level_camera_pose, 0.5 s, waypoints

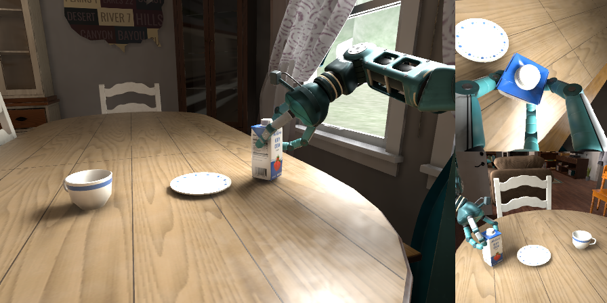R 109 145 675, -53 73 44, 65 1 76, 49, tips 0 -55 152, 18 11 150, -20 11 151. Camera 241, 0 25 97, 100 1 0
R527536419447573544565501576049t500500500i500500500m500500500

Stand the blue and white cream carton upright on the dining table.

R528538419448573544565502576034t500524496i497487496m511483491
